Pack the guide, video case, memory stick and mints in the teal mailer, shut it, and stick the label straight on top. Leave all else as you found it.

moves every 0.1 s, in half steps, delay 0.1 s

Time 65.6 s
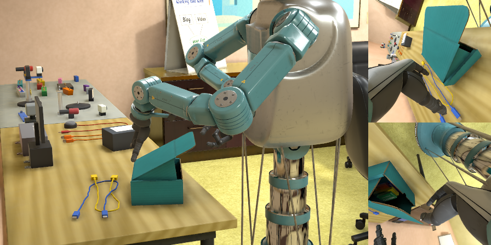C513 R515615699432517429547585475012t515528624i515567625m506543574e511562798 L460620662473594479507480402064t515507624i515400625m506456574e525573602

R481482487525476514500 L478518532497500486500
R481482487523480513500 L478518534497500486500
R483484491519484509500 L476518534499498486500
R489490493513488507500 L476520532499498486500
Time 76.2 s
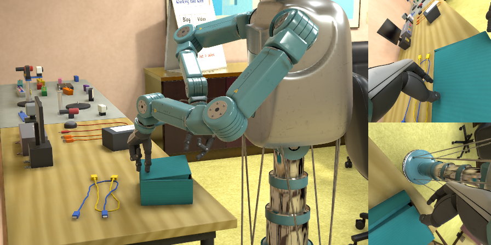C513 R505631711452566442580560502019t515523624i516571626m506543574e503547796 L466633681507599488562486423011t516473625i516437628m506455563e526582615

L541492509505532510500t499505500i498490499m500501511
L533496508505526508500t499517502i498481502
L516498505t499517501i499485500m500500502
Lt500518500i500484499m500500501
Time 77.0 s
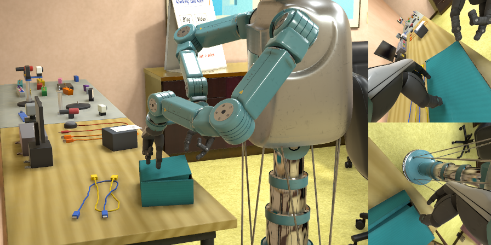C513 R505631711452566442580560502019t515523624i516571626m506543574e503547796 L473631684499600491547492412043t515493625i515413626m506456574e529583611

L509486507500514504500
L529490510502522506500
L541494511505528508500
L543496511505532510500
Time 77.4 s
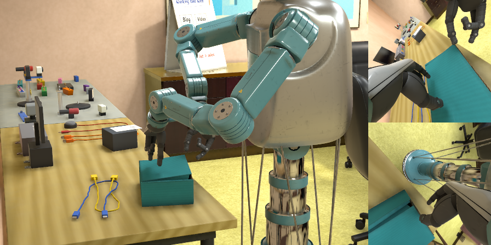C513 R505631711452566442580560502019t515523624i516571626m506543574e503547796 L477628685494599492536494407044t515494625i515413626m506456574e529582609

L543496511505532510500
L543496509505532510500
L537500510505528508500
L528508506502522506500
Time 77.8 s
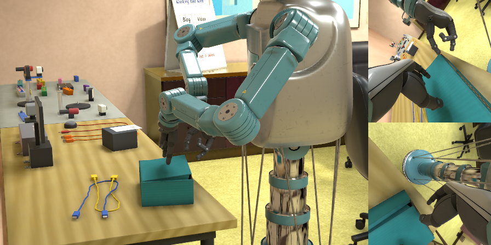C513 R505631711452566442580560502019t515523624i516571626m506543574e503547796 L486627688485599498513500401044t515494625i515413626m506456574e532582605

L518514505500514504500
L510514503500506502500
L502510502
L500504500
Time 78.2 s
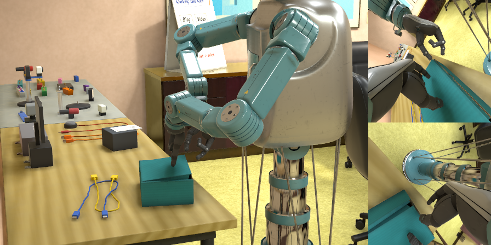C513 R505631711452566442580560502019t515523624i516571626m506543574e503547796 L489630689482598500504501400044t515494625i515413626m506456574e533582604

hold
hold
L500502500
L500510500
L500514500
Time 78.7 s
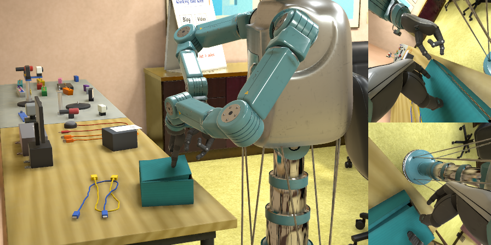C513 R505631711452566442580560502019t515523624i516571626m506543574e503547796 L489631689483598500504501400044t515494625i515413626m506456574e534583604

L500514500
L500512500
L500514498
L500514498
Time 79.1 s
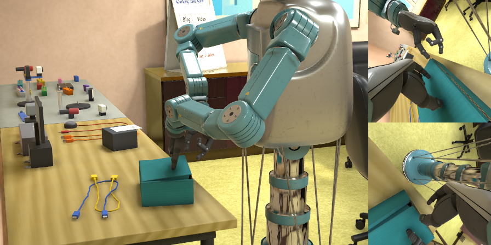C513 R505631711452566442580560502019t515523624i516571626m506543574e503547796 L489633689482598500504501400044t515494624i515413626m506456574e534583605

L500512500t501500500
L500510500
L500512498t501499500i500499500
hold
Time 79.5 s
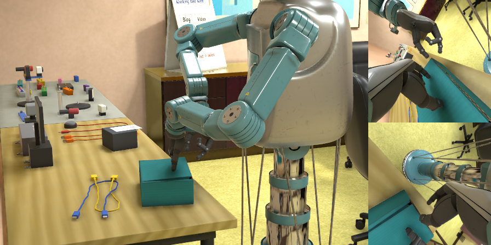C513 R505631711452566442580560502019t515523624i516571626m506543574e503547796 L489634689482598500504501400045t515494624i515413626m506456574e534583605

hold
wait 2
L500510500
L500514500
L502516500
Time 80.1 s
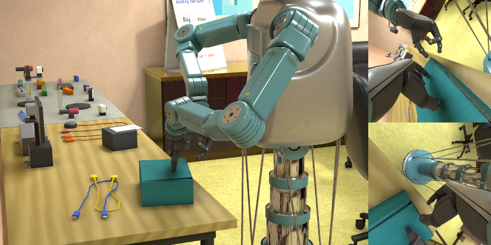C513 R505631711452566442580560502019t515523624i516571626m506543574e503547796 L489634689482598500504500400045t515494624i515412626m506456574e534584605

Li500500499
L502512498
Lt500498500
L500512500
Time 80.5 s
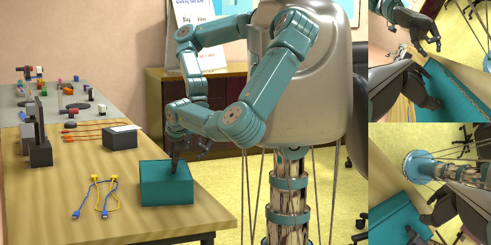C513 R505631711452566442580560502019t515523624i516571626m506543574e503547796 L489636689482598499504500400044t515494624i515413625m506456574e535584605

L500510500i500500501
Lt501498500
hold
hold
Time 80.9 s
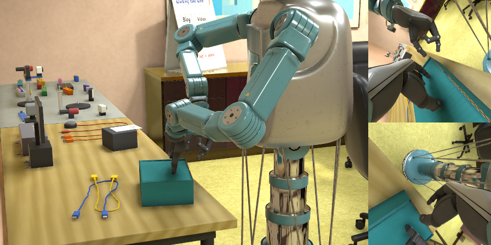C513 R505631711452566442580560502019t515523624i516571626m506543574e503547796 L489636689482598500504500400045t515495624i515413625m506456574e535584606

hold
R499498508500500502500t500504500i500496499 L500504498t501497501
R497498518498500506500 L500494498
R494502532497500510500t500501500i500499500 L496480496
R493506547495500512500t500505499i500493499m500500499 L489468493t500497500i500502500
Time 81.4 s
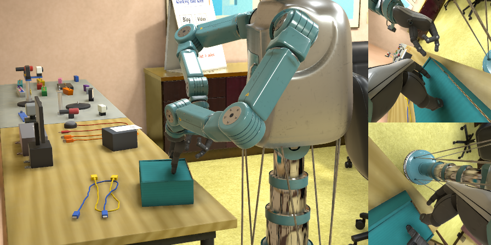C513 R504630713450564442578562501014t516526624i516567625m506543574e506547800 L489635689483598500504500400043t515492625i515412626m506456574e534583605

R486512563493500516500t499501500i499499500m500500501 L479466483502504500500t499493500i500507500
R481520575493500522500t500506499i500494499m500500499 L468470476500506500500t499491500i500511500
R474528586492500527500t501514496i502487496m500500497 L458480467500508500500t500490500i500511500
R470534592492500529500t500500501i500499500m500501500 L449486463500508500500t500491500i500512500
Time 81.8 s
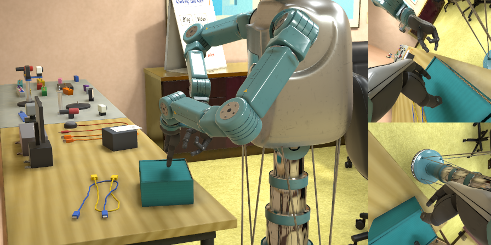C513 R501633725443556439571571498010t515529624i515565625m506543574e514547810 L485629685482598500502501400034t515487625i515419626m506456574e532580603

R468538594490500529500t499495502i499506502m500500502 L447490461500508500500t500491500i500513500
R466540596490500529500m500500502 L447490461500508500500t500490500i500513500
R471536600492500529500 L447490459500510500500t500489500i501513500
R475526602494500524500 L447490459500510500500t500488500i501507500
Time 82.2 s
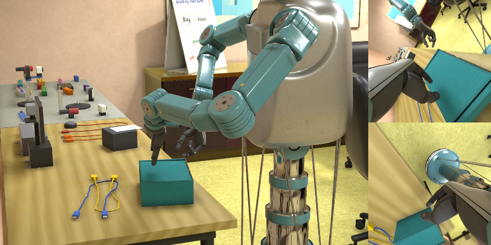C513 R493641748432536436552585492011t515529625i515565626m507544574e534550825 L472626676483598502495501400013t515474625i515436626m507456574e526575602

R479516604497498518500 L447490461500508500500t501497499i501505499
R481506605501498512500 L447490461500508500500t501488496i502513496m500500498
R485498607501498508500 L452492465500506500500t500498499i500502499m499500500
R487492607501500508500 L460492471500506500500t500491498i501507498m500500499
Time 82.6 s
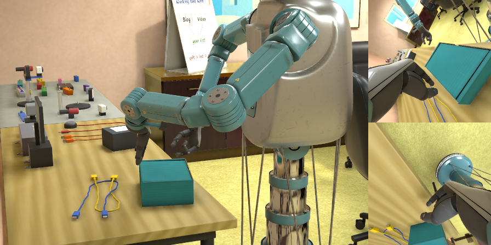C513 R489643770429526434541591492012t515528625i515566626m507544574e542546829 L461624668483598504488502401000t516463623i517448624m506456573e521571605

R489490609501500508500 L472494478t501487496i502511496m500500497
R491488609501498508500 L483496485498502500500t502485494i503514494
R491488609501498508500 L492500495t500504502i499494502m500500502
R489488609501498508500 Lt499505502i498493502
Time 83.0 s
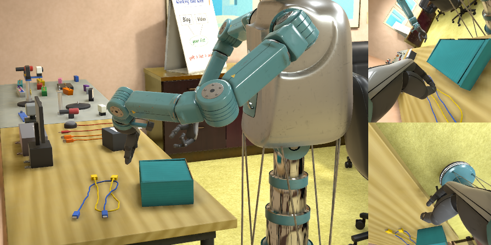C513 R487641794429522433536593492012t515528625i515566626m507544574e548543832 L455622664483599504485501401000t516459622i519449624m506456571e519569607

R491488609501498508500 L500500500500500500500i498493502m500500503
R491488607501498508500
R491490601501498508500 Lt500501500i499499500
R490492591501498508500
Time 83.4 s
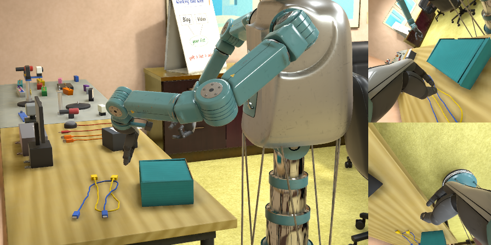C513 R486638814429519432531595493012t515528625i515566626m507544574e548544832 L455622664483599504485501401000t515464624i516442626m506456574e519569607

R493494575
R494494559500500504500
R497496540
R498498526500500502500
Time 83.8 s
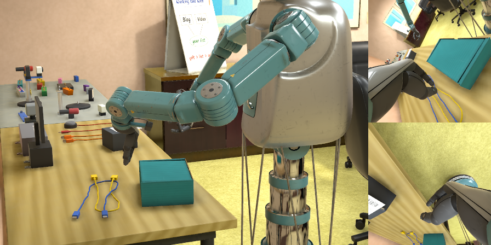C513 R484636831429516431527596494012t515528625i515566626m507544574e545550829 L455622664483599504485501401000t515464624i516442626m506456574e519569607

hold
R500500504
hold
hold
B500499501
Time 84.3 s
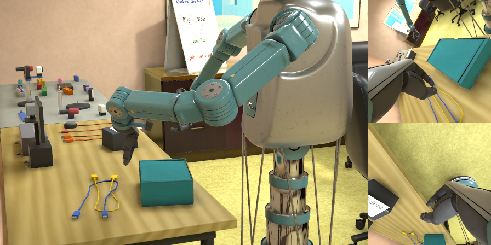C513 R484636835429515431527596494012t515528625i515566626m507544574e544553828 L455622664483599504485501401000t515464624i516442626m506456574e519569607

B498492506
B495479516
B493465528
B491454537
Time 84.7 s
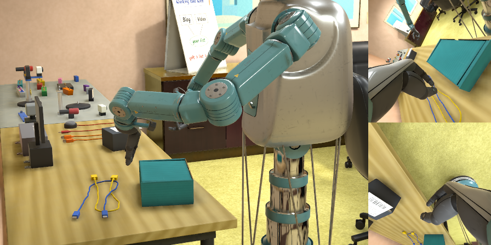C513 R479636838432515428527596495012t515528625i515566626m507544574e539552835 L459622666483599503490502401000t515464624i516442626m506456574e525569612

B490446543
B490444545
B490446543
B491453537
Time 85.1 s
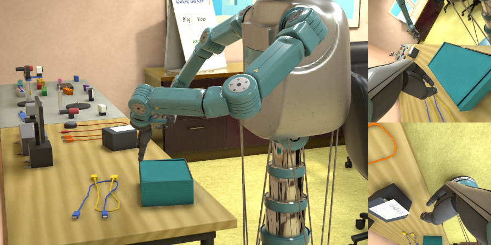C513 R465636848443515420527596499012t515528625i515566626m507544574e524553852 L467622675483599501503501400000t515464624i516442626m506456574e540569630

B493463529
B496477519
B498491508
hold
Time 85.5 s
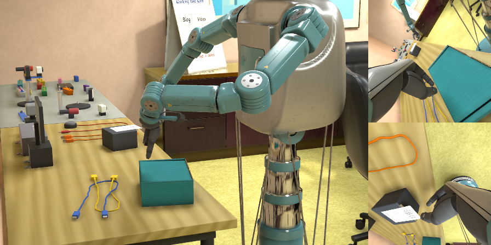C513 R457636852448515416527596500012t515528625i515566626m507544574e516553860 L470622680483599499510501400000t515464624i516442626m506456574e546569639

hold
hold
hold
hold
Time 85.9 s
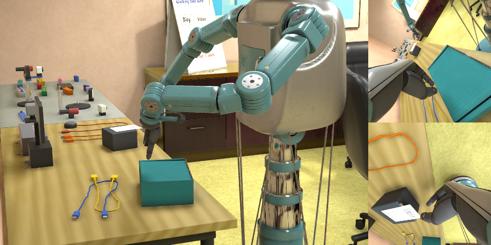C513 R457636851448515416527596500012t515528625i515566626m507544574e516553859 L470622679483599500510501400000t515464624i516442626m506456574e546569639

hold
R494502494
R487504491500498500500
R477506481
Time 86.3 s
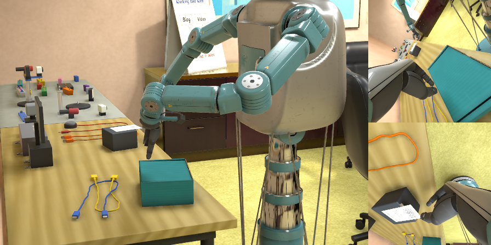C513 R456637850448515416527596501012t515528625i515566626m507544574e516554858 L470622679483599500510501400000t515464624i516442626m506456574e546569639

R470506476500496500500t500505500i500496500
R472506472t501505499i501495499
R476506474t501509498i501491498m500500498
R480504477t500502499i500497499m499500500
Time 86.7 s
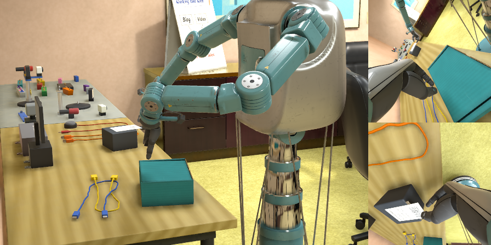C513 R451638846450515415527596501006t515532624i516562625m507543574e513556855 L470622679483599500510501400000t515464624i516442626m506456574e546569639

R487504479t500504499i500496499m500500499
R491502485t500501501i500499501m500500501
R493502490
Rt500502501i500498501
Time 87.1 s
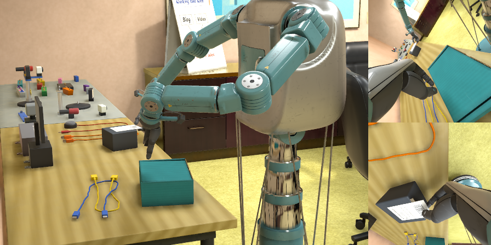C513 R448638842450515415527596501000t515536624i516558625m506543574e511557853 L470622679483599500510501400000t515464624i516442626m506456574e546569639

Rt500504500i501496500
Rt500505500i501495500
Rt500505500i501495500
Rt500504500i500496500
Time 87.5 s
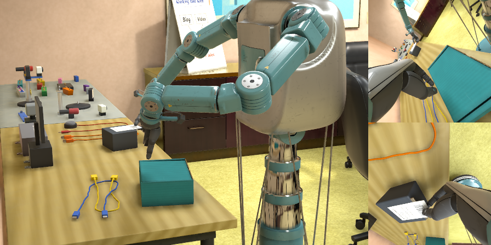C513 R448638842450515415527596501000t515540625i517554626m506543574e511557853 L470622679483599500510501400000t515464624i516442626m506456574e546569639

Rt500503498i500496498
Rt501507497i501493497m500500497
Rt501511496i502490496
Rt501512496i501493497m500500497
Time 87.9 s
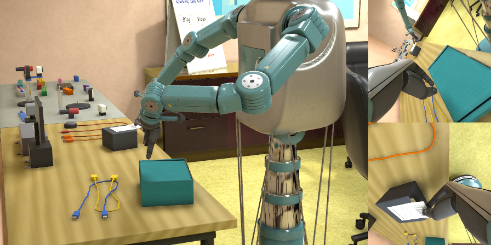C513 R448639841450515415527596501000t515539625i517550625m506544571e511557853 L470622679483599500510501400000t515464624i516442626m506456574e546569639

Ri501495497m500500497
R500496500t501511496i501495497m500500497
R502488500500500502500i501495497m500500497
R506478502t501509497i500497498m500500497
R510466503t501506498i500500499m500500497
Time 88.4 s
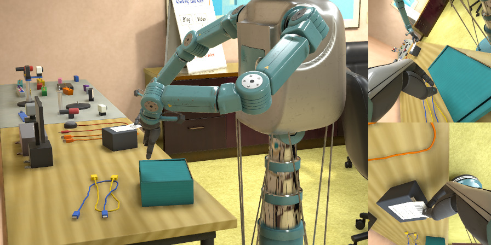C513 R448637841449515415526596501000t515539624i517549625m506544568e512553856 L470622679483599500510501400000t515464624i516442626m506456574e546569639

R516458495i500501499m500500497
R520456477500500498500m500501499
R525462452500502498500
R529470428500504500500t501508498i500500499m500500501
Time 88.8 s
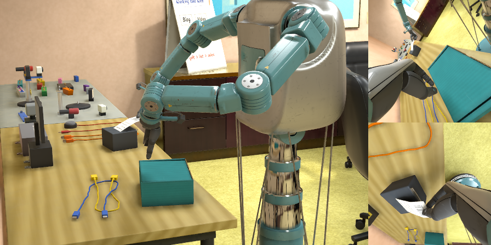C513 R452628838449515415527596501000t515539624i517550625m506544565e519542864 L470622679483599500510501400000t515464624i516442626m506456574e546569639

R532478412500506500500t501509497i500499499
R534482404500506498500t501510497i500498499m500500499
R533484400500506498500t502511496i501496498m500501498
R533486398500506500500t502512496i501495497
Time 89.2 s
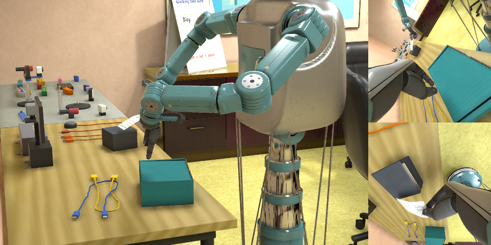C513 R458624820445516418528596500000t515539624i517550625m506544565e525537868 L470622679483599500510501400000t515464624i516442626m506456574e546569639

R533490398500506500500i501495497
R531494398500506498500t501511496i501495497m500500499
R527496398498506498500i501495497
R525496396498506498500
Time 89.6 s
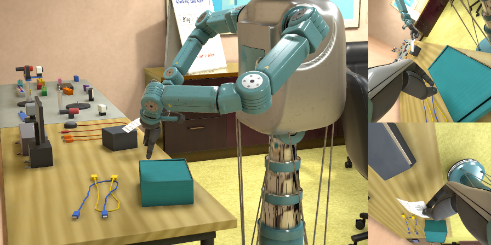C513 R465622798441517421528596499000t515539624i517550625m506545563e522537867 L470622679483599500510501400000t515464624i516442626m506456574e546569639

R527498396500506498500t501509497i500497498e423490453
R525496400502508500500t501506498i500500499e426500447
R530504402502508498500i500501499m500500501e436518446
R527500400500506498500m500499502e444532444
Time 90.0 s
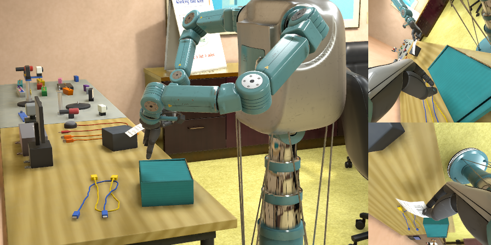C513 R469621778438517423529596498000t515539624i517550625m506545563e510536859 L470622679483599500510501400000t515464624i516442626m506456574e546569639

R527500398500506498500m500499503e452544441
R525500398500508498500t501507498e453548433
R525500398500508498500e453546421
R527498396500506498500
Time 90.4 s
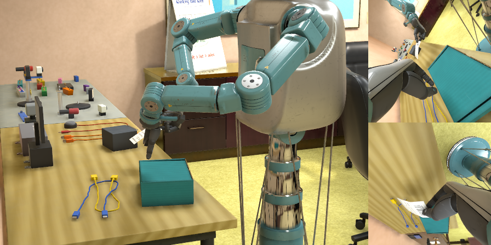C513 R475622753434518427530595496000t515539624i517550625m506544566e496547841 L470622679483599499510501400000t515464624i516442626m506456574e546569639

R527498396500506498500
R527498398500508500500
R527500398500508500500
R525500398502506498500
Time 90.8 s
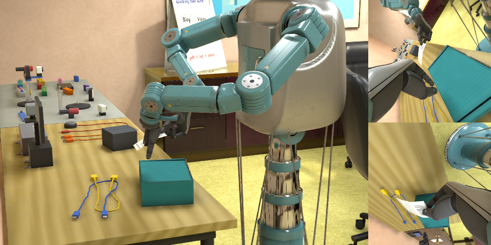C513 R481621731430518431530595495000t515539624i517550625m506544566e488555819 L470622679483599499510501400000t515464624i516442626m506456574e546569639

R525500398502506498500
R527498398500508498500
R527502398500508498500
R525506400500508498500
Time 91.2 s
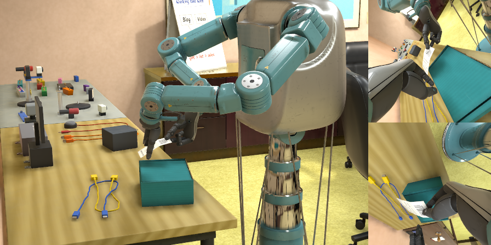C513 R486621709427520435531595494000t515539624i517550625m506544566e488561795 L470622679483599500510501400000t515464624i516442626m506456574e546569639

R524512412500508498500e524518404
R519514429500508500500t501508497i500499499
R515516451t502509497i501498499m500500499
R508514471500502500500i500499499m500501498
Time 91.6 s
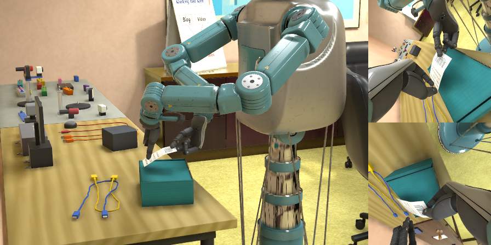C513 R491624692423520439531595492000t515539624i517550625m506544566e493565778 L470623679483599500510501400000t515464624i516442626m506456574e546569639

R503508488t502507498i500500499
Rt501506498i500501499m500500501
R500502500
hold
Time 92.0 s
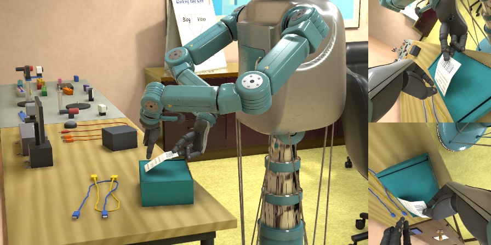C513 R491625689423520440531595492000t515539624i517550625m506544565e494566777 L470622679483599500510501400000t515464624i516442626m506456574e546569639

Rm500500501
R500502500500500498500 L500502502
R500506502502498494500 L498504506
R500512504501498490500 L499510512
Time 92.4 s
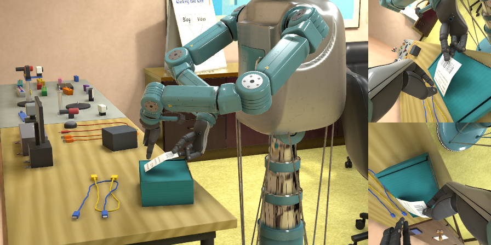C513 R491626689423521440532594492000t515539624i517550625m506544566e494566777 L470623679483599500510501400000t515464624i516442626m506456574e546570639

R502518504501498486500 L497518520
R504520504501500486500 L496522524500498500500
R504518502503500486500 L496522526
R504514500503500488500 L497518520
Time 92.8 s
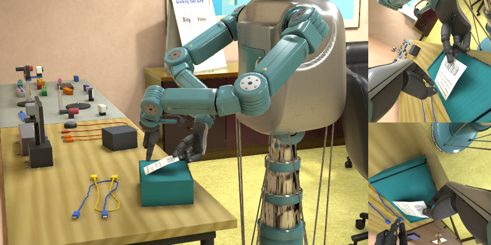C513 R492630690426529439541591493000t515539624i517550625m506544567e494566778 L469626684483599500510501401000t515464624i516442626m506456574e544572642

R502508500501500490500 L499512514
R502506500 L499506508
hold
hold
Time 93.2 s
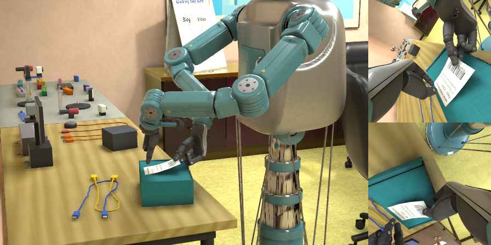C513 R493632690428534440547588494000t515539624i517550625m506544567e494566779 L469629686483599500510501401000t515464624i516442626m506456574e544573644

L500500500
hold
L500506498
L502516496
L502520494498498502500
L502520494
